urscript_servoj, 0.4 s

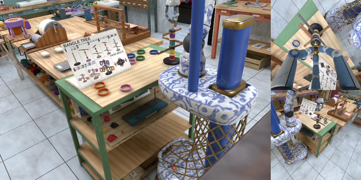R joints 96 27 84 96 -26 81 -118, 400 -222 1172, 1 1 -100, -34 94 1, 14, tips 0 -13 146, 14 8 147, -15 8 147. Torso joints 578. Base. Camera -629 960 1560, 67 -53 -51, -65 -76 -7
servoj([1.6834, 0.4708, 1.4716, 1.6789, -0.4597, 1.4210, -2.0676])
rq_move(230)
set_thumb([0.000, -0.013, 0.146])
set_index([0.014, 0.008, 0.147])
set_middle([-0.015, 0.008, 0.147])
set_torso([0.578])
set_base([0.000, 0.000, 0.0000])

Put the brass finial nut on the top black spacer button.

servoj([1.7008, 0.5486, 1.5504, 1.7005, -0.5392, 1.4356, -2.2885])
rq_move(255)
set_thumb([0.000, -0.003, 0.141])
set_index([0.000, 0.000, 0.139])
set_middle([-0.001, 0.000, 0.139])
